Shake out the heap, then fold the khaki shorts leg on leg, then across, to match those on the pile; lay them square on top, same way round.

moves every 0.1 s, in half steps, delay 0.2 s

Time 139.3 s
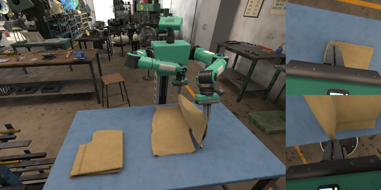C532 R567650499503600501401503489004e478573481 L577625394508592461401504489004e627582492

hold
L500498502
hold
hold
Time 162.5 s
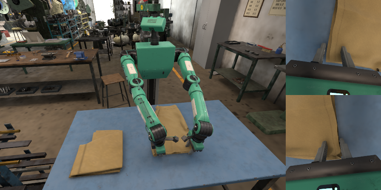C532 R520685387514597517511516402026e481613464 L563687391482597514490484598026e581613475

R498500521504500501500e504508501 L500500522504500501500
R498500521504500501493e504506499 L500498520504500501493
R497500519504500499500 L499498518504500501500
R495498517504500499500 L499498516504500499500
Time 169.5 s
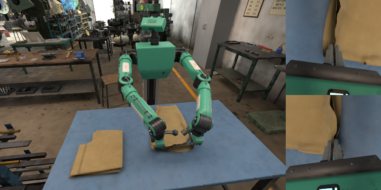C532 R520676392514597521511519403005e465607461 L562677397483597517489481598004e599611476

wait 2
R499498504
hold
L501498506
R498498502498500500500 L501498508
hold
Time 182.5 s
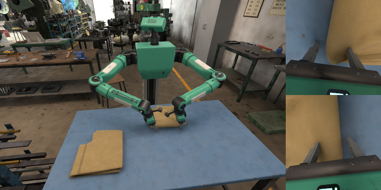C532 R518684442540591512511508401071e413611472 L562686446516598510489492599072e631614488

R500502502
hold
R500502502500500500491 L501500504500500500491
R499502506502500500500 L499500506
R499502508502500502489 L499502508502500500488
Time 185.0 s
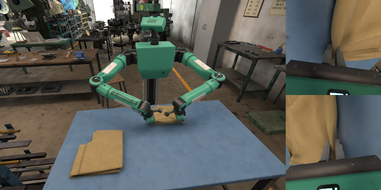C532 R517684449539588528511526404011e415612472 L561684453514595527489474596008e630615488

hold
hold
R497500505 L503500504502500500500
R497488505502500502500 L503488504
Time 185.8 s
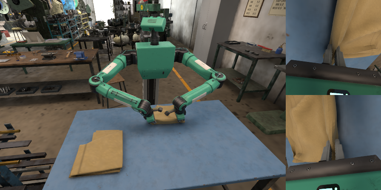C532 R517679449538588530511528405010e414610472 L561680453514594530489471595007e631613487

R499450508 L500452510
R498450511502500500500e494476499 L500450510502500500500
R498450513e496474499 L498450513e503468495
R498452513e496476499 L498452513502500500500e503456495
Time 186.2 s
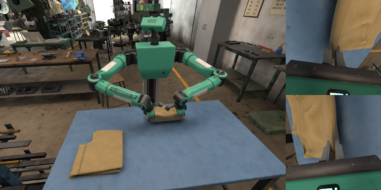C532 R517669451537587532511530405010e413606472 L561670455514594531489471595007e632609487

R498456513 L498456513e501456496
R498462513 L500462512502500502500e499464496
R500470512 L500470510
R500480510502500502500 L500478510502500500500
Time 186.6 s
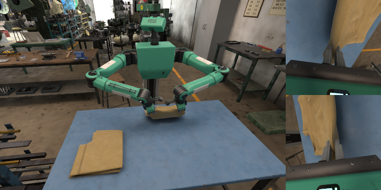C532 R516660453538587532511530405010e411601472 L560661457514594531489470595007e633600487

R499488504
R500494502
hold
hold
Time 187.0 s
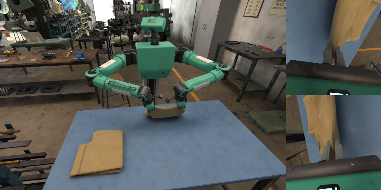C532 R516657454537587533511531406010e411600472 L560658458514594532489469594007e633598487

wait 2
R499486506498500498500 L501486508498500500500
R498472513496500499500 L501470514496500499500
R497454517492500499500 L497452519494500499500e509466502
R497444519492500499500 L496440523492502499500e505440503
R497438519492500499500 L498436521492500499500e505438505
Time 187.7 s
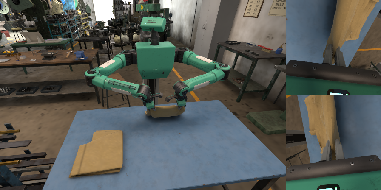C532 R516653455538587531511529405010e409597473 L560654460514594530489471595007e635594487

R499436516492500499500 L499434516492500499500e507454507
R499436514492502499500 L500436510492500499500e503464506
R500434510489502498500 L501432504491502498500e503462506
R499430508487504498500 L500428500489504498500e498438509
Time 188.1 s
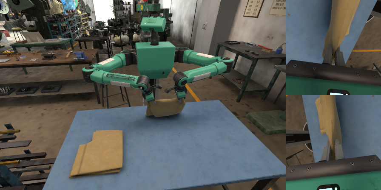C532 R516641459538589525511523403010e406590474 L560642463514596524490477597007e637583489

R501424504487506498500 L499424496487506498500e498428513
R501426504486506501500 L501426494486506499500e498440513
R500432502486506501500 L502430491486508499500
R502444500488510500500 L504444487488510500500
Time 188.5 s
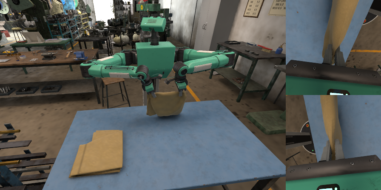C532 R516626460540590516508514401010e405582476 L560627463516597516492485599007e637571491

R501456496487514498500 L501456484488514500500
R501464492490516500500 L501464473490516500500e493470505
R502468489490518500500 L500468465490520500500e489458508
R503470485490522502500 L502470455490520500500e489468504
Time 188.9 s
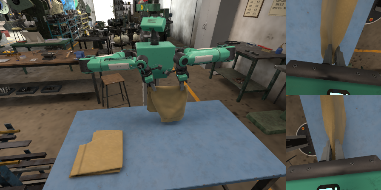C532 R516616459541591505500505400010e404577478 L560616459517598505501494600007e636565493

R505476483490522502500 L503474449490520500500e487488496
R507480480490520502500 L502480443490522502500e488500492
R506484479490520502500 L501484441490522502500e488502492
R506488479490522502500 L500488443490522502500
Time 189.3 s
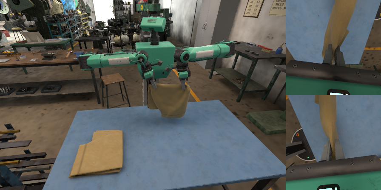C532 R516611456540592493485499401010e405572478 L560611449517599497515501599007e634560493

R507492480490522502500e512480498 L498492447490520502500
R507496480490522502500e516478497 L498496447490522502500
R507496480493522503500 L498498447492522501500
R508498478493522503500 L498498447493522503500
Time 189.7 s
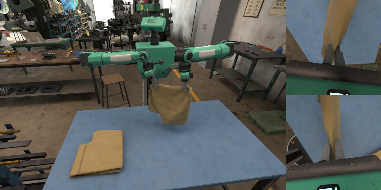C532 R518609451536591481470492405010e407567478 L560609437514598488529507595007e632561491

R510498478493522503500 L496498448493522503500
R510498478493522503500 L496496448493522503500
R510496478493522503500 L494496446493522503500
R512496475493522503500 L494498446491522504500
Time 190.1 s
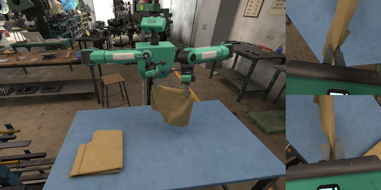C532 R520609445531591471456487411010e412564476 L559609425509598482544512589007e629564489

R512498475493522503500 L494498446491522504500
R512498475493522503500 L494496446493522503500
R512496475494520503500 L494496448493522503500
R512496475494522503500 L493498450493522503500
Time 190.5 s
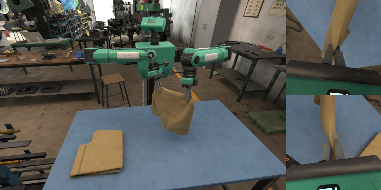C532 R522609440523590463443481420010e418561474 L558609413503597476557518580007e626566487

R514498475495522505500 L493498450494522503500
R513498473495522505500e545484490 L491498451495522505500
R513498473497522505500 L491498451495522505500
R513496473497522505500 L489498451495522505500
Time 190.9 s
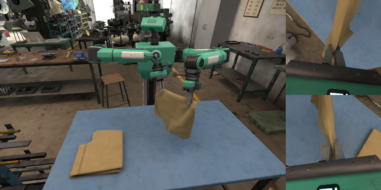C532 R525609434514589457432477431010e426559472 L556609402497596473569522569007e622569484

R515496473497522505500 L489494451494522503500
R515498473495522505500 L489496451494522503500
R515498473495522505500 L489498453495522505500
R516498475497520505500 L488498457495520505500
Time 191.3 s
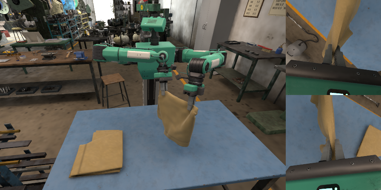C532 R528609427504589454422474443010e435556470 L554609391489595471578526557007e615572481

R514496477496518503500 L489496463496518503500
R511498484496514503500 L491496473496514503500
R506496489496510503500 L494496481496510503500
hold
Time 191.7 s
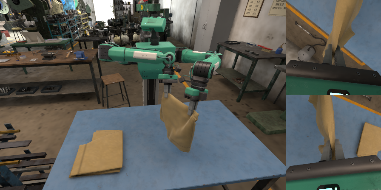C532 R531609422495587451416470455009e443556468 L551609382482594472584530545007e607574478

R502496500 L500496500
hold
hold
hold
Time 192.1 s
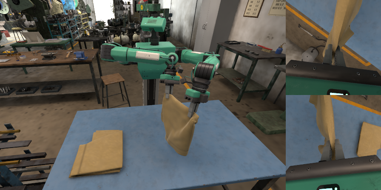C532 R532609420493587451415469458009e445555468 L551609380480594471585531542007e606574477

hold
hold
hold
hold
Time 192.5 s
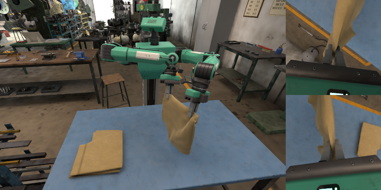C532 R532609420493587451415469458009e445556468 L551609380480594471585531542007e606574477

hold
hold
hold
hold
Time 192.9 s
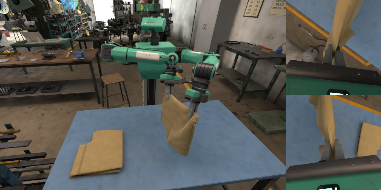C532 R532609420493587451415469458009e445556468 L551609380480594471585531542007e606574477

hold
hold
hold
hold
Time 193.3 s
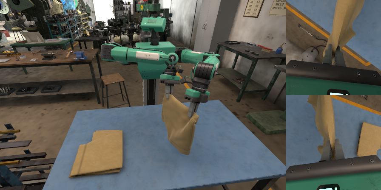C532 R532609420493587451415469458009e445556468 L551609380480594471585531542007e606574477

hold
hold
hold
hold
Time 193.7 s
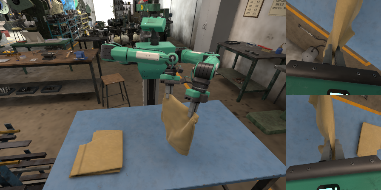C532 R532609420493587451415469458009e445556468 L551609380480594471585531542007e606574477

hold
hold
hold
R489494496499500504500 L489496496497500505500
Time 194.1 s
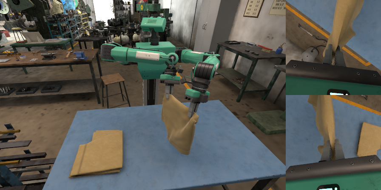C532 R532609420493587451415469458009e445556468 L551609380480594471585531542007e606574477

R477492488496502509500e501490504 L479492488494500509500
R465490478493502516500 L465490478491502516500
R458488473490500520500 L458486473490502520500
R454486470488500523500 L454488470488500523500
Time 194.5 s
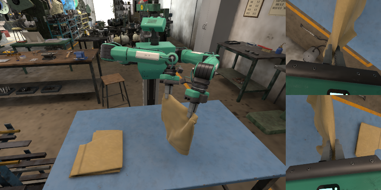C532 R529608418489585449416465459010e445554469 L548609378476592469584536542007e603576477

R451486468488500523500 L453488468488500523500
R454486470488500523500 L454486470488500523500
R454486470488500523500 L454484470488500523500
R458486473490502520500e503490504 L458486473488500521500
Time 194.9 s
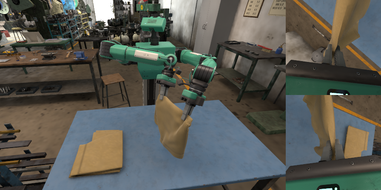C532 R519606411476579443423449462010e444551470 L538607371462585463577551538007e597578475

R463486478491502518500e505490503 L463488478489500518500
R472488483493500516500e505492503 L474490482490500514500
R480492490494500511500 L482490489494500509500
R489494496 L491494496
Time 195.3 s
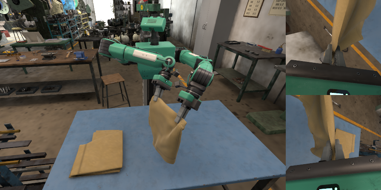C532 R511604405466571438431436466010e444549471 L530605365451576457569564534007e591581474

L496494503
L501496504498498502500
hold
hold
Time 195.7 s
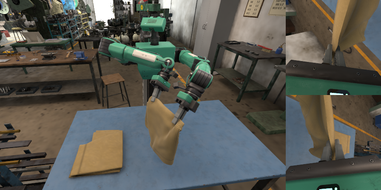C532 R509603404463568437433433467010e444549471 L528604363449574456567566533007e589581474

hold
B500498498
B502489490
B504476478
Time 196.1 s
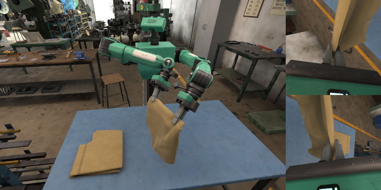C532 R509603404463568437433433467010e443549471 L528604363449573455566567533007e589581474

R490498500500500500500 B505462465
R482500499 B506450453
B507442445
B507438441
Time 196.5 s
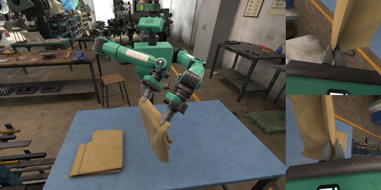C532 R486603402458568440431433472010e419549476 L501604361445573460568567528007e564581465

L505496507498500500500 B506437440
B506442445
B506449451
L511494504 B505459460
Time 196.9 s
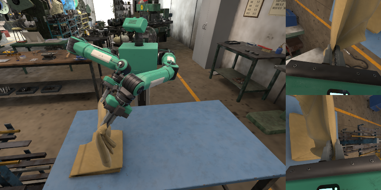C532 R429604406449568447427433484009e378548489 L437604362439573469573567516007e520581454

B504472473
B502488488
hold
hold
